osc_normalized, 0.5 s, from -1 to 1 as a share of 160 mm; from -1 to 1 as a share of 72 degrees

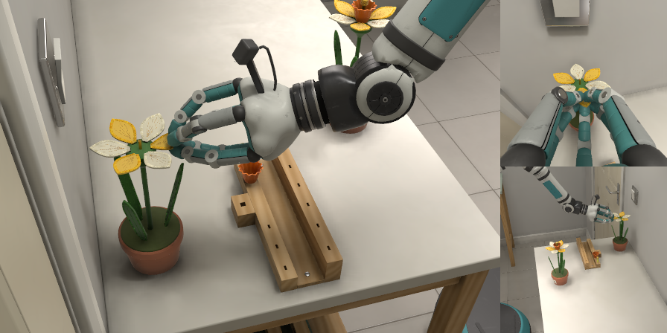R 872 -34 219, 92 -25 -32, -40 -52 -75, 4, tips 0 -12 145, 11 -4 145, 8 11 146, -1 5 145, -9 -2 149. Base. Camera 945 543 704, -20 -71 -68, -96 27 0

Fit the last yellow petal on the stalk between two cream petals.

[0.000, 0.000, 0.000, 0.000, 0.000, 0.000, 0.92, 0.000, -0.068, 0.037, 0.076, -0.025, 0.043, 0.060, 0.076, 0.057, -0.032, 0.076, 0.050, -0.134, -0.037, 0.080, 0.000, 0.000, 0.000]
